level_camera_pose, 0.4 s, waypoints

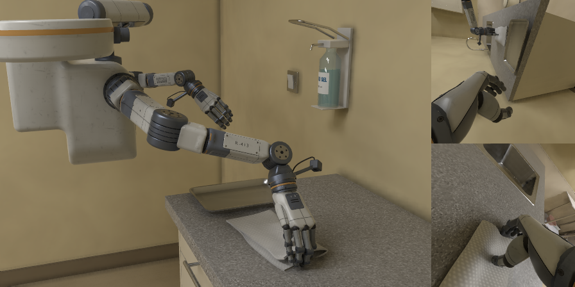R 180 513 968, -6 100 5, 38 7 -92, 56, tips 15 7 125, 22 72 126, 5 85 126, -12 87 122, -27 88 109. L 21 362 1644, 66 74 12, -18 0 98, 41, tips 15 -19 124, 21 -75 125, 4 -75 126, -12 -75 122, -27 -77 109. Camera 532, 0 26 97, 100 1 0
R545628492494600505538507408056t500500500i500500500m500500500r500500500l500500500 L505591661566574512482500598041t500500500i500500500m500500500r500500500l500500500

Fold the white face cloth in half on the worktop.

R545629492494600505538507408046t500499500i498473492m499502499l500501500 L505591661566574512482500598040t500501500i500499500
